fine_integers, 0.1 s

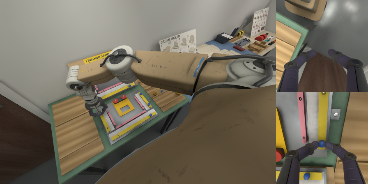R 447 -87 39, 0 0 -100, 19 98 0, 12, tips 0 -15 146, 0 14 146. L 296 299 150, 0 0 -100, -37 93 0, 26, tips 0 21 146, 0 -21 147. Base. Head -43 52. Camera 73 -50 634, 45 -42 -79, -68 -73 0
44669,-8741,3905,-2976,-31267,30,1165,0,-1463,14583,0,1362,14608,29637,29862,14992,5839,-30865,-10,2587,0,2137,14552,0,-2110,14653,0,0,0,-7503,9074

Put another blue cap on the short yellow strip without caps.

44677,-8691,4022,-2976,-31270,22,1546,0,-1759,14586,0,1674,14619,29639,29869,14993,5841,-30864,-4,2554,0,2177,14564,0,-2097,14659,-6,28,5,-7474,9074
